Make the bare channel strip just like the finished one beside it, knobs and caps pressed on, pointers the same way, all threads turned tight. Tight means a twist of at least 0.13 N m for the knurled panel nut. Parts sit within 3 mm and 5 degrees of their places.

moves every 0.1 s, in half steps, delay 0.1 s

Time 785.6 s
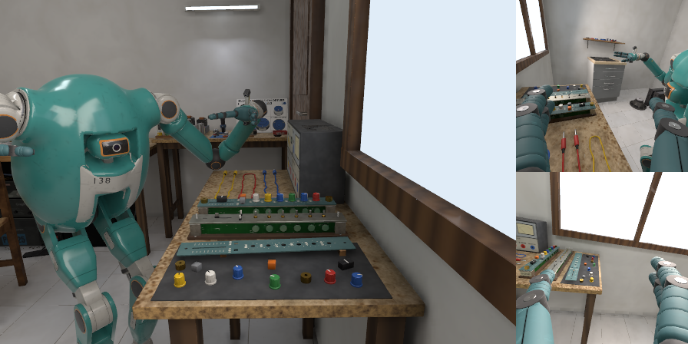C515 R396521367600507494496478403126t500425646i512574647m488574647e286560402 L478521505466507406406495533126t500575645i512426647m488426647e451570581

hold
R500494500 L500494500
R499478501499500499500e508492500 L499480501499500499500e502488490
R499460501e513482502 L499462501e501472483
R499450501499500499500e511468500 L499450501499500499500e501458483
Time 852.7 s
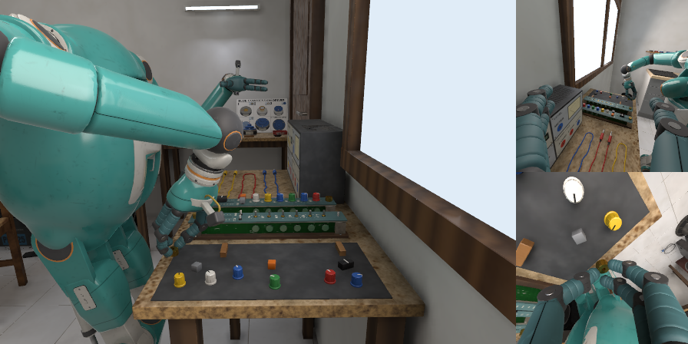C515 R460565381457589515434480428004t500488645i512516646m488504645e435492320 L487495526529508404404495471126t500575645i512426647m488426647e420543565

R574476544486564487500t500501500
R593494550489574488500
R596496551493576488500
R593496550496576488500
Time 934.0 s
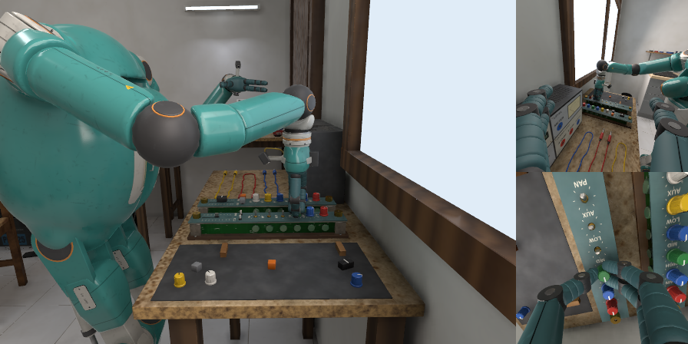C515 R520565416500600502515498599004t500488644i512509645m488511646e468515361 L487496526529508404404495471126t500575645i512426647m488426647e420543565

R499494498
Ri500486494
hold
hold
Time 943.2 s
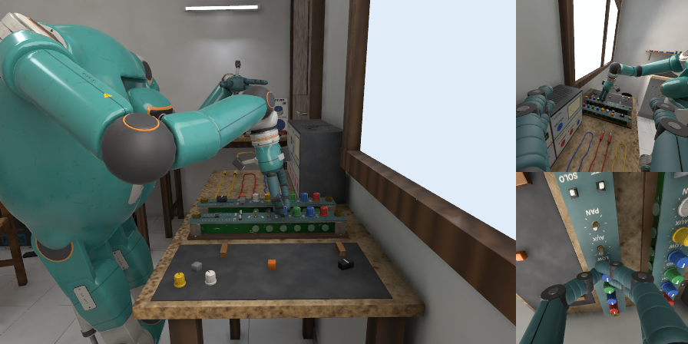C515 R511564416521598499510499599000t500492644i512499644m488515647e461518352 L486496526529508404404495471126t500575645i512426647m488426647e420543565

hold
Ri500501500m500477489
hold
hold
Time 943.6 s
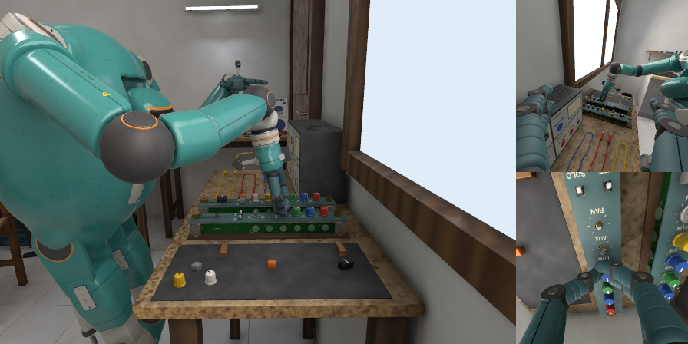C515 R511564416521598500505499600000t500492644i512499643m488515646e461518352 L487495526529508404404495471126t500575645i512426647m488426647e420543565

R501504502500498500500
R501506502500496500500t500517491i500502502
R501510502
R503516501
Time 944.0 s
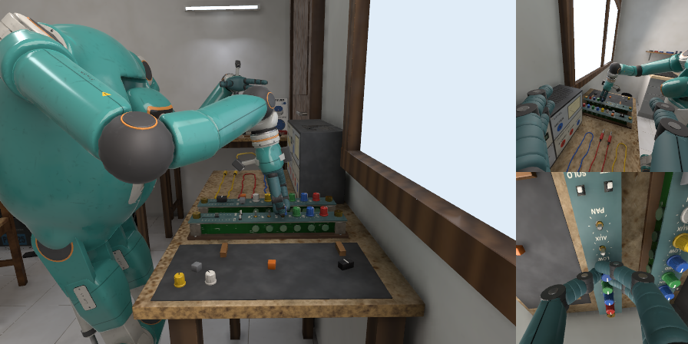C515 R511564416521598501503499600000t500492644i512499643m488515646e461518351 L486495526529508404404495471126t500575645i512426647m488426647e420543565

R501520502
R501522502
R501524502i500505503
R501524502i500494496m500483494
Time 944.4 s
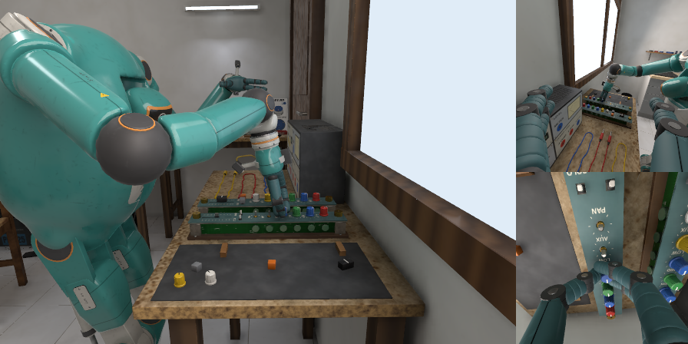C515 R511565415521598501504499600000t500493644i512497643m488515646e460519351 L486495526529508404404495471126t500575645i512426647m488426647e420543565

hold
R499520503
R500510504
R498502505
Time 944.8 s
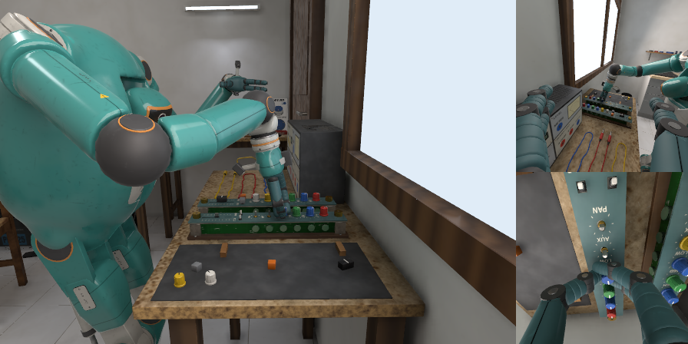C515 R512566415522598500504499600000t500493643i512496641m488515646e460519351 L486496526529508404404495471126t500575645i512426647m488426647e420543565

R498496505
R500492504
R500492504
hold
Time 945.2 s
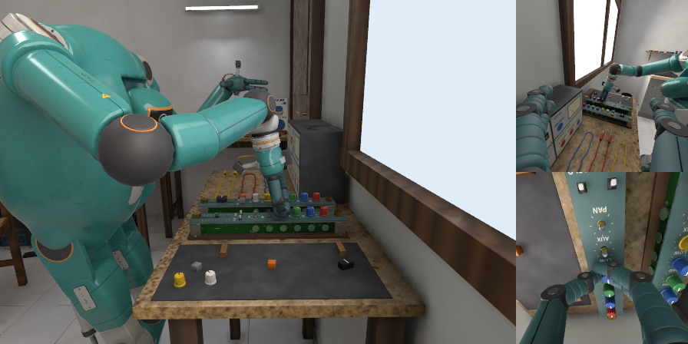C515 R511565415521598500504499600000t500493643i512495641m488515647e461519351 L487495526529508405404495471126t500575645i512426647m488426647e420543565

hold
hold
R498496505500506500500t500518490i500495497m500479491
R498498505500510500500t500520488i500494496m500478490
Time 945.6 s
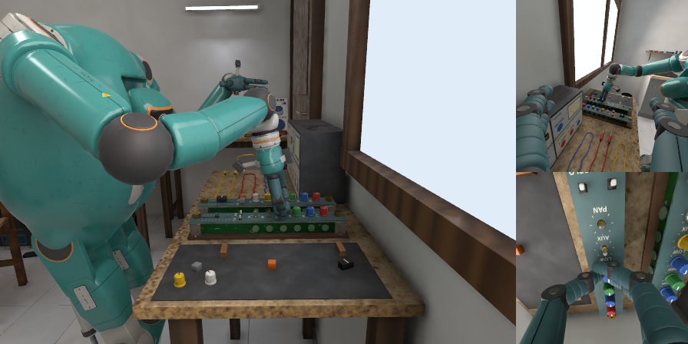C515 R511565415521598500504499600000t500494643i512495641m488516647e461518352 L487495526529508405404495471126t500575645i512426647m488426647e420543565

R499504507500508500500i500493496m500477490
R498510505
R498518505
R498524505
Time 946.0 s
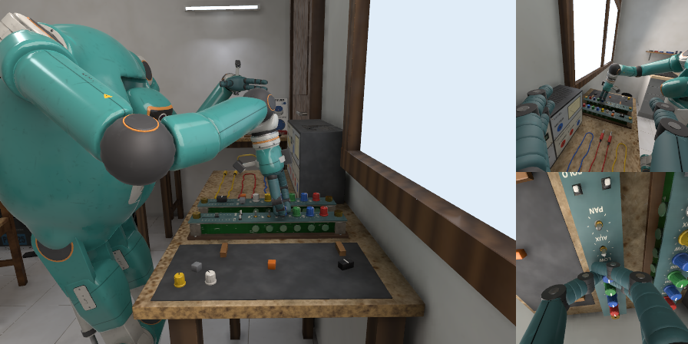C515 R511565415521598498509500600000t500494643i512494641m488515647e461519352 L486495526529508404404495471126t500575645i512426647m488426647e420543565

R498524505
R498524505
R498526505
R498522505
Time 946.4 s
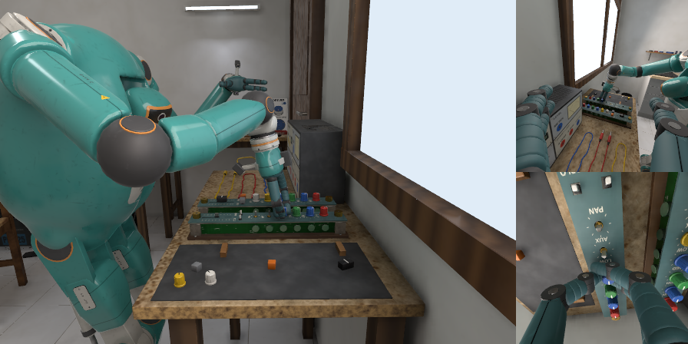C515 R511566415522598499509499600000t500494642i512493640m488515647e460519352 L486496526529508404404495471126t500575645i512426647m488426647e420543565

R498512505
R498502505
R499494507
R499490507
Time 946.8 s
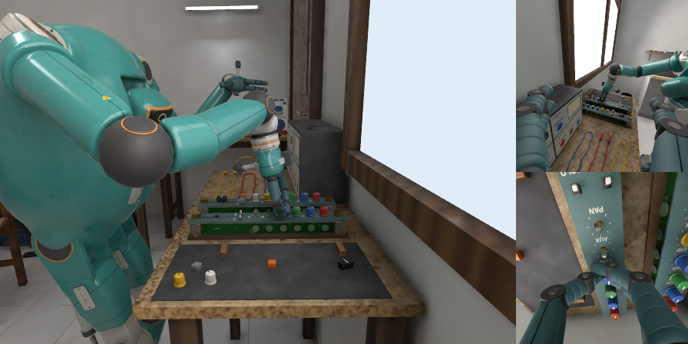C515 R511566415521598499509499600000t500494642i512493640m488515647e461519352 L487496526529508405404495471126t500575645i512426647m488426647e420543565

R499492507
hold
hold
hold
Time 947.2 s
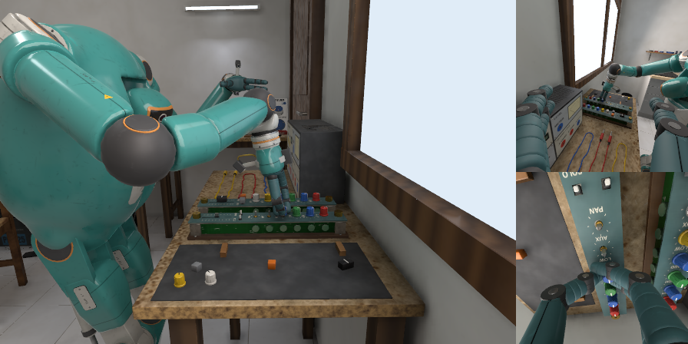C515 R511565415521598498509500600000t500494642i512493640m488515647e461519352 L487495526529508405404495471126t500575645i512426647m488426647e420543565

Rt500515492i500496498m500483493
Rt500505498i500499499m500494498
Rt500499500i500501500m500501500
Rt500498500i500502500m500502500
R500498504t500497499i500504500m500503499
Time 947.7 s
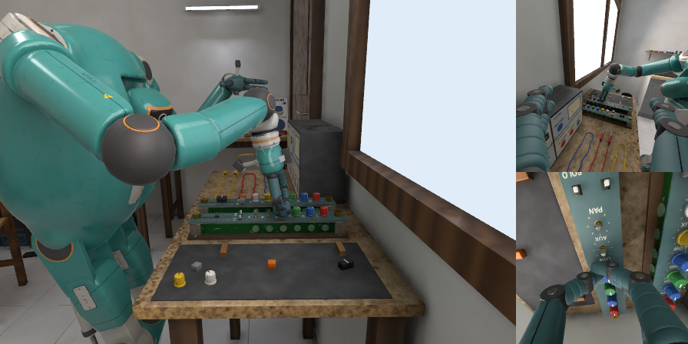C515 R511565415521598498509500600000t500492643i512494640m488517648e461519352 L487495526529508404404495471126t500575645i512426647m488426647e420543565

Rt500497500i500506501m500504500
Rt500494501i500518504m500504499
Rt500492502i500521506m500502499
Rt500493502i500519506m500498499
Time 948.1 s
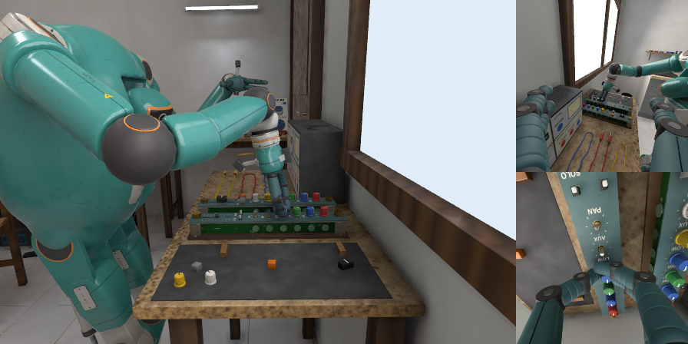C515 R511564416520598499509499600008t500486643i512503641m488521647e461519353 L486495526529508404404495471126t500575645i512426647m488426647e420543565

Ri500517506m500497500
Rt500498501i500517506m500497500
Rt500499501i500518506
R504502503501500502500t500499501i500519506m500498500
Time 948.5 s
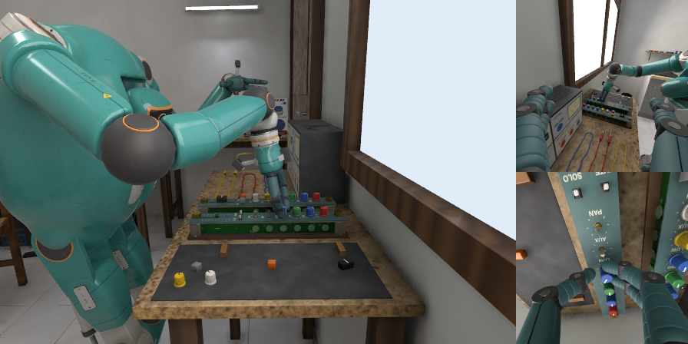C515 R511564415520598499509500600015t500482645i512509643m488519647e461519352 L486495526529508404404495471126t500575645i512426647m488426647e420543565

R506504503501500511500i500520506
R507508501502500521500i500518505
R506504499503500526500i500498500
R503504501503500526500i500495499
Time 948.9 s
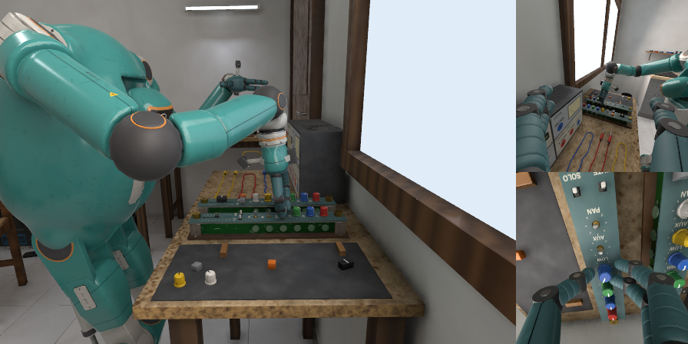C515 R512565416507600500509499600023t500481646i512526649m488517647e464518356 L487495526529508405404495471126t500575645i512426647m488426647e420543565

R501504502500500516500i500492498
Ri500493498
hold
Ri500498500
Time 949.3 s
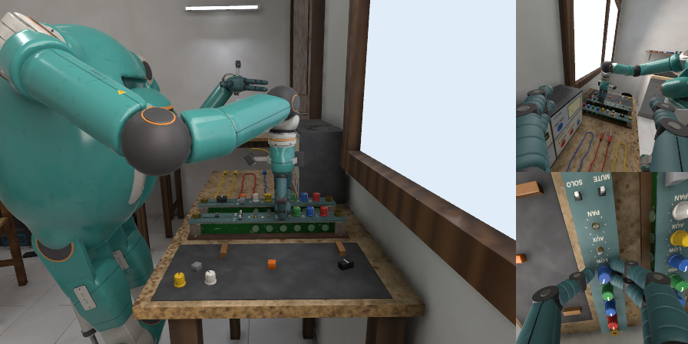C515 R512565416500600500509500600019t500481646i512518647m488517647e465517358 L487495526529508404404495471126t500575645i512426647m488426647e420543565

Rt500505500i500496500m500496500
Ri500495500m500495500
Rt500505500i500495500m500495500
Rt500505500i500495500m500499500
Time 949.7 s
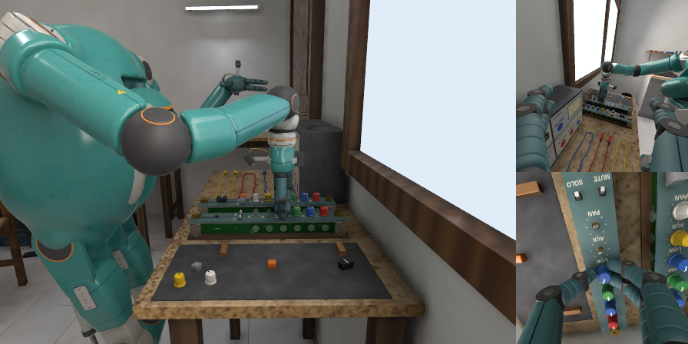C515 R512565416500600500509500600011t500486646i512514647m488514647e465517358 L487495526529508404404495471126t500575645i512426647m488426647e420543565

Rt500501500i500499500m500499500
Rt500509496i500493497m500492497
Rt500518490i500486493m500484493
Rt500524486i500481490m500479490
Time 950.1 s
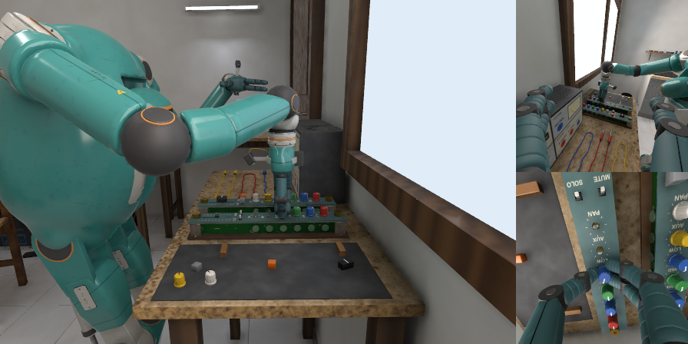C515 R512565416500600500509500600006t500489645i512511646m488513646e465517358 L487495526529508404404495471126t500575645i512426647m488426647e420543565

Rt500522488i500482492m500481491
Ri500486494m500480491
hold
hold
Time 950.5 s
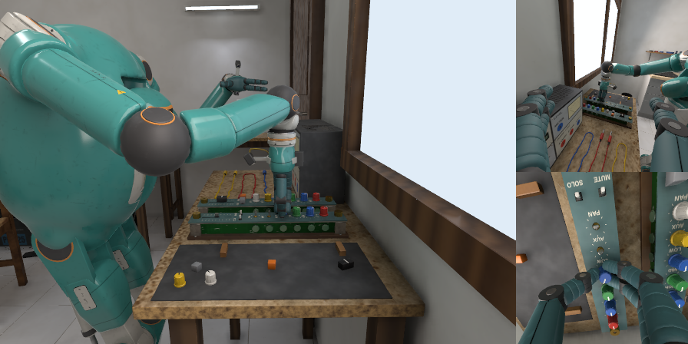C515 R512565416500600500509500600003t500490644i512509645m488512646e465517358 L487496526529508404404495471126t500575645i512426647m488426647e420543565

hold
R500498500
R500496500
R500494500
R500490500
R500488500
R500486500
R501486502i500485493m500479489
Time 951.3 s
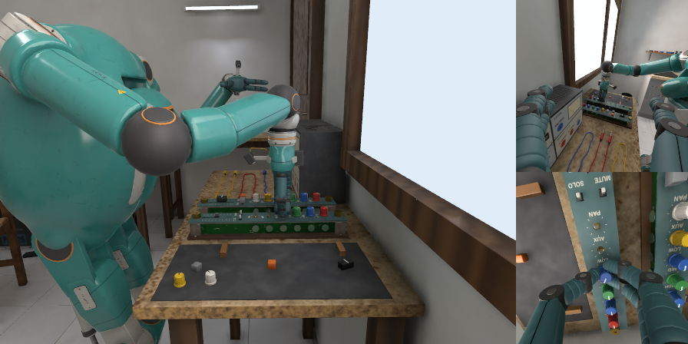C515 R512564416500600500509500600003t500490644i512509645m488512647e466517357 L487495526529508404404495471126t500575645i512426647m488426647e420543565

R500488500
R499498498
R500500500
hold
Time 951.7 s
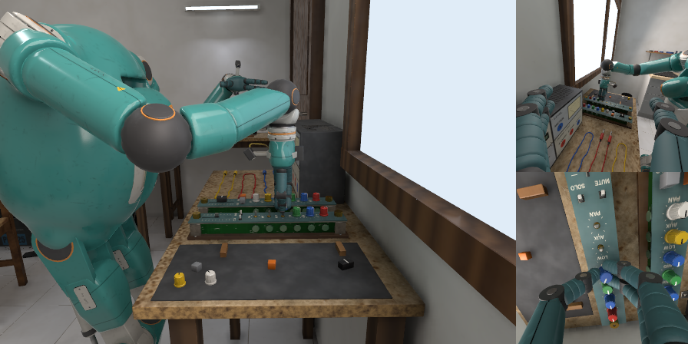C515 R512562416500600500509500600003t500490644i512509645m488512646e466516358 L487496526529508404404495471126t500575645i512426647m488426647e420543565

hold
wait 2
R500502500t500519490i500488495m500481491
R500504500t500515493i500491497m500484493
R500506500t500512494i500493497m500486494
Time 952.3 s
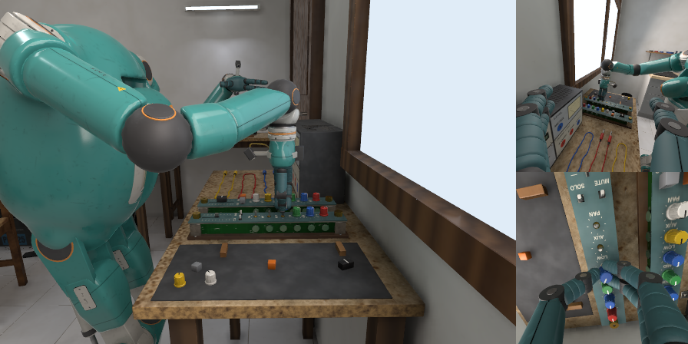C515 R512562416500600500509500600003t500490644i512509645m488513646e466516358 L487496526529508404404495471126t500575645i512426647m488426647e420543565

R500506500t500510496i500495498m500488495
R500506500t500509496i500496498m500489495
R499506498t500509496i500497499
R499506498t500508497i500498500m500490496
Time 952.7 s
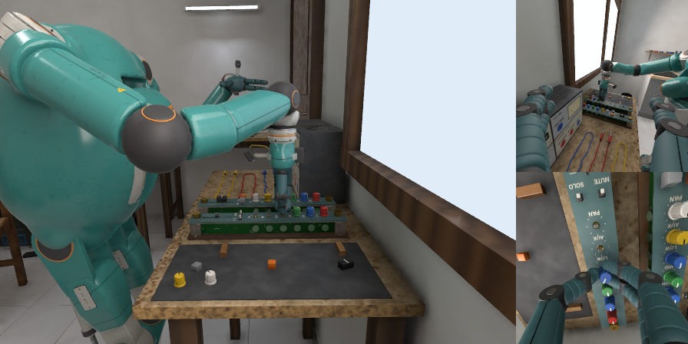C515 R512563416501600500509500600004t500489645i512509645m488512646e466516358 L487495526529508404404495471126t500575645i512426647m488426647e420543565

R499508498
Rt500507497i500499500m500491497
hold
hold
Rt500504498m500496498
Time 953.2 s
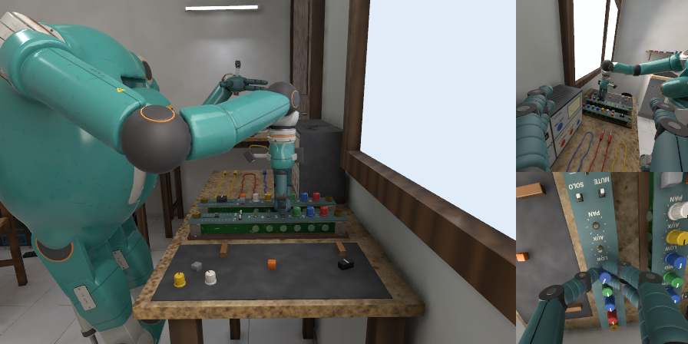C515 R512563416501600500509500600004t500489645i512509645m488512646e466516358 L487496526529508404404495471126t500575645i512426647m488426647e420543565

Rt500500501i500500501m500499500
Rt500499500i500502500m500501500
Rt500497500i500503500m500503500
Rt500496499i500505500m500504500
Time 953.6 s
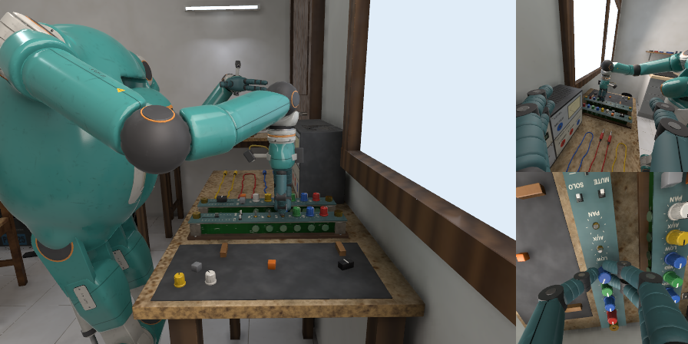C515 R512563416501600500509500600007t500487645i512509645m488514646e466516358 L487496526529508404404495471126t500575645i512426647m488426647e420543565

Ri500505501m500504500
Ri500504501m500503500
Rt500499500i500503501
hold
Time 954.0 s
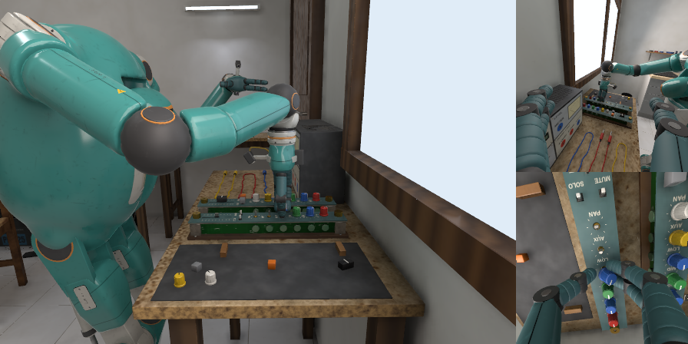C515 R512564416500600500509500600015t500484645i512514646m488518646e465517357 L487495526529508404404495471126t500575645i512426647m488426647e420543565

hold
Ri500500499m500499500
R501498502i500499500
hold
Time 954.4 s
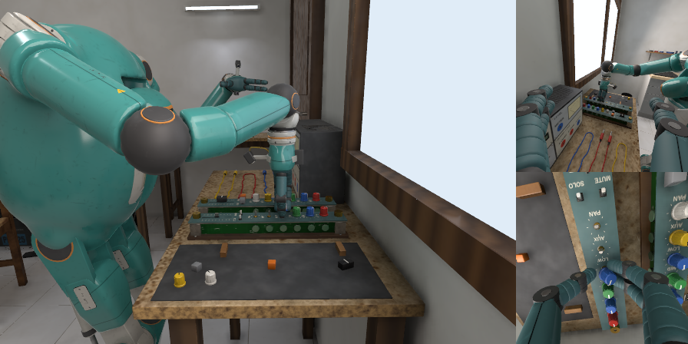C515 R512564416500600500509500600016t500484645i512515645m488518646e465517358 L487495526529508404404495471126t500575645i512426647m488426647e420543565

R500498500m500499500
Rt500499500i500501500
Ri500502500
hold
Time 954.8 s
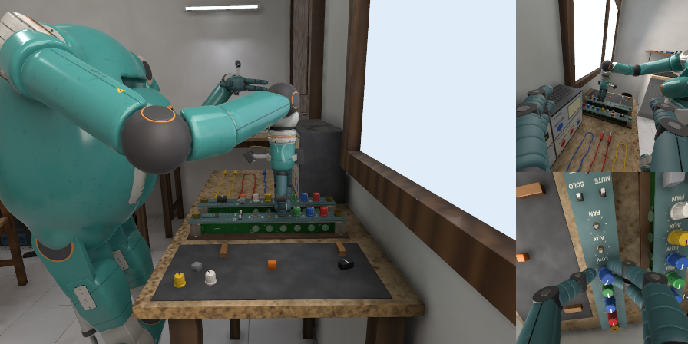C515 R512564416500600500509500600016t500483645i512515646m488517646e466516358 L487495526529508404404495471126t500575645i512426647m488426647e420543565

Rt500503501i500497501m500496501
Ri500497501
R501500502501500502500t500504500i500496500m500495500
Rt500505500i500500499m500499499
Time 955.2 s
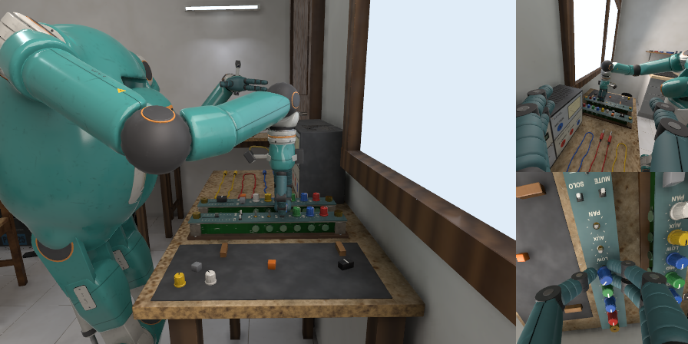C515 R512564416500600500509500600012t500485646i512514647m488515647e466516358 L487495526529508404404495471126t500575645i512426647m488426647e420543565

R500498500t500501499i500499499m500498499
R500494500t500504498i500496499m500495498
R500490500t500507497i500493499m500492498
R500486500i500494498
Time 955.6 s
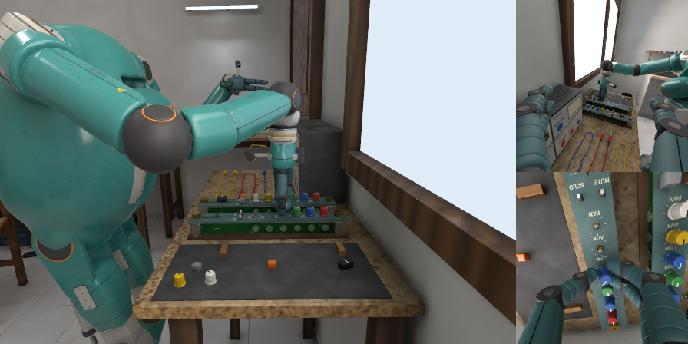C515 R512562416500600500509500600009t500487645i512512646m488514647e466516358 L487495526529508404404495471126t500575645i512426647m488426647e420543565

R500484500
R500488500t500505498i500498499m500495498
R500494500t500504498i500499500
hold
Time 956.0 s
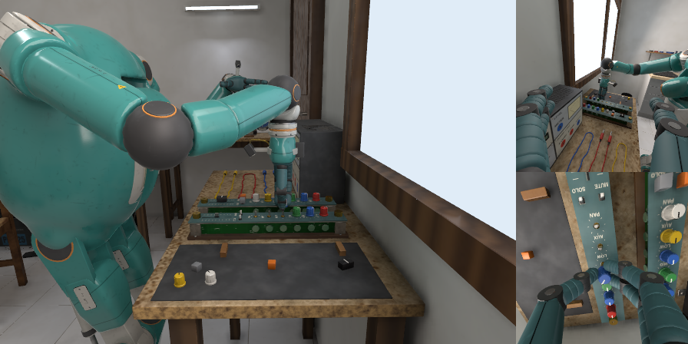C515 R512560416500600500509500600007t500488645i512510646m488513647e466515358 L487495526529508404404495471126t500575645i512426647m488426647e420543565

Ri500499500
Rt500504499
hold
R500500500500494500500
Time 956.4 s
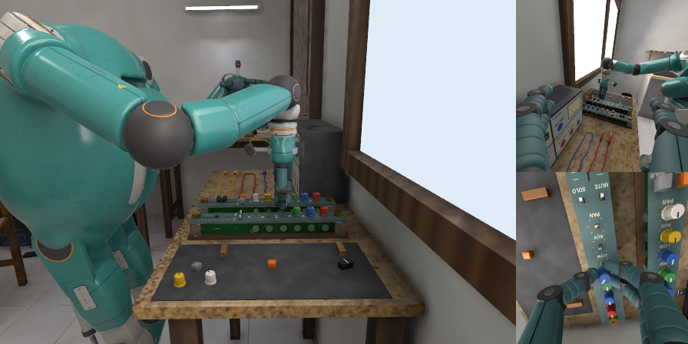C515 R512560416500600500509500600007t500487645i512511646m488513647e466515358 L487495526529508404404495471126t500575645i512426647m488426647e420543565

R500502500504472498500
R499504498505450497500
R499506498505442497500
R502506499505442497500
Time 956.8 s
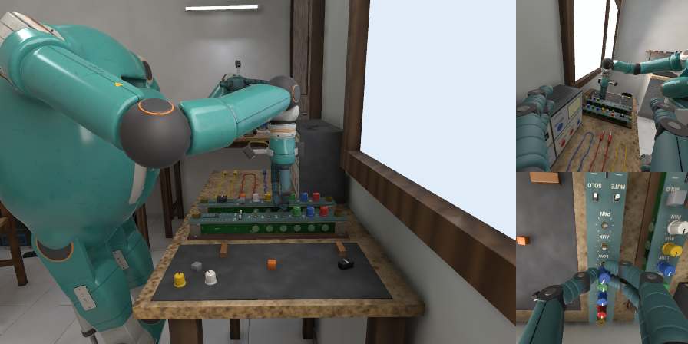C515 R512561416501600504478497597007t500487645i512511646m488513647e466514355 L487495526529508404404495471126t500575645i512426647m488426647e420543565

R502506499505446497500
R499506498504458495500
R499506498503476496500
hold
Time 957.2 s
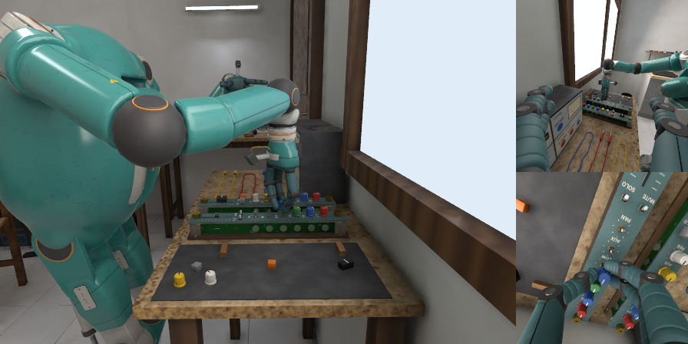C515 R512562416502600507449495586007t500487645i512511646m488513647e465513353 L487495526529508404404495471126t500575645i512426647m488426647e420543565

hold
R501500502498500501500
R501500502498498501500
R500502500
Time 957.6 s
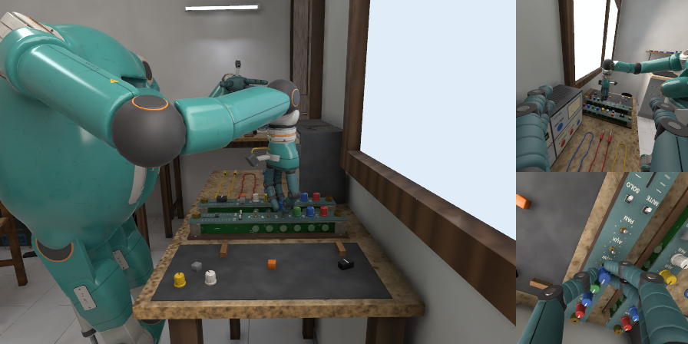C515 R512562416501600506448495585007t500487645i512511646m488513647e465513354 L487495526529508404404495471126t500575645i512426647m488426647e420543565

R500506500
R500510500
R500510500
R500510500
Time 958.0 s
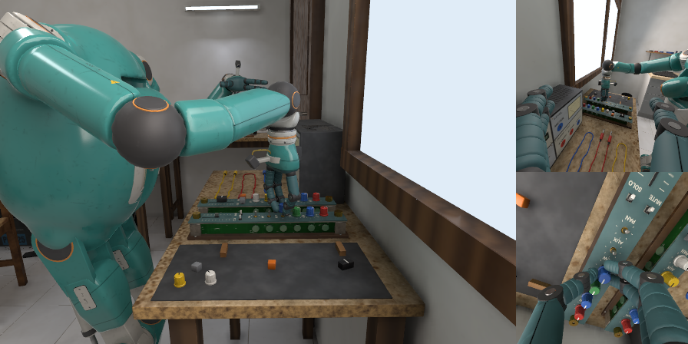C515 R512564416501600506448495585007t500487645i512511646m488513647e465514354 L487496526529508404404495471126t500575645i512426647m488426647e420543565

R500508500
hold
hold
hold
Rt500502499i500499500m500497499
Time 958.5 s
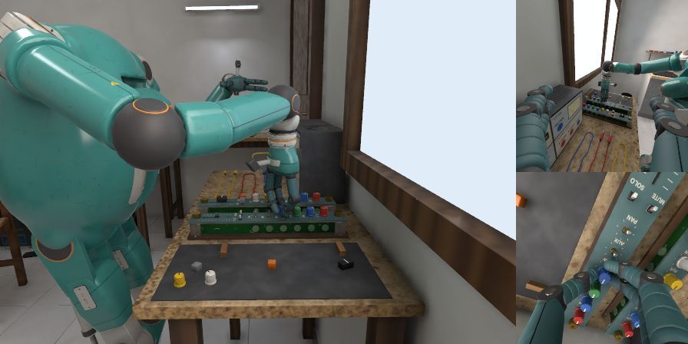C515 R512565416501600506448495585007t500487645i512511646m488513647e465514354 L487495526529508404404495471126t500575645i512426647m488426647e420543565

Rt500501500i500499500m500499500
Rt500498500i500502500m500502500
Rt500497500i500503500m500503500
Rt500496500i500505500m500504500
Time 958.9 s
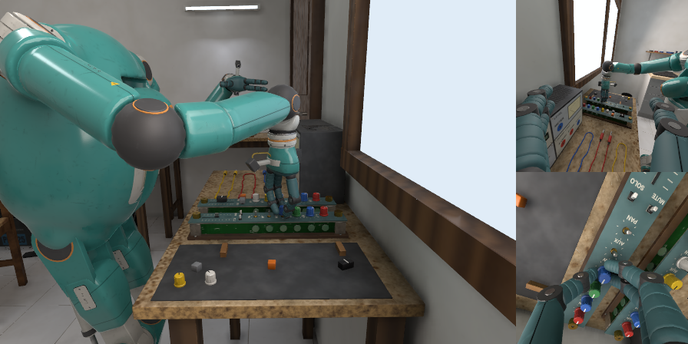C515 R512565416501600506448495585011t500485645i512512646m488515647e465514354 L487495526529508404404495471126t500575645i512426647m488426647e420543565

hold
Rt500497500i500504500
hold
hold
Rt500499500
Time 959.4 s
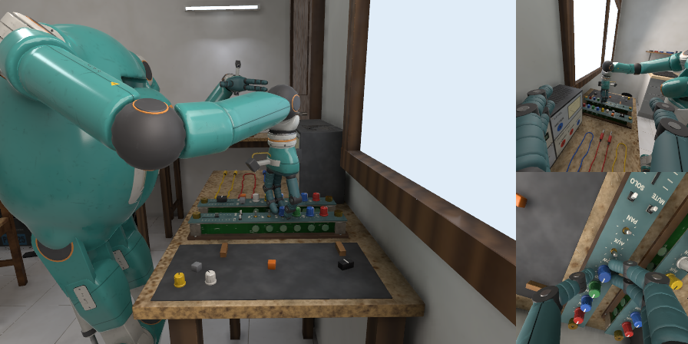C515 R512565416501600506448495585019t500481645i512517646m488518647e465514354 L487496526529508404404495471126t500575645i512426647m488426647e420543565

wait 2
R500500500498504501500
R501496502495514503500
R501494502492522502500
R501494502492524502500
